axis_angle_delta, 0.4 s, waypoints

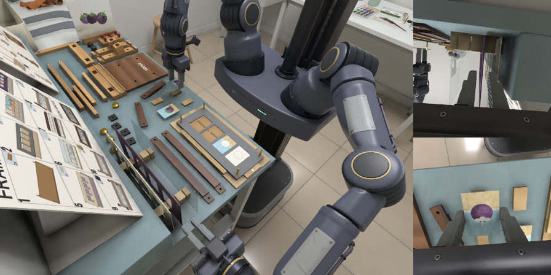R 297 -269 64, 1 0 -100, 1 100 0, 49. L 612 203 72, -1 -97 -26, 100 0 -3, 16. Base. Camera 742 344 634, -47 -44 -77, -74 67 7

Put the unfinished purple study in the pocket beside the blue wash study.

right position: 2.7 14.1 1.6; rotation: 0.22 0.94 0.25 0.2; gripper: 4.4
left position: 0.0 0.0 0.0
base: 0.0 0.0 0.0
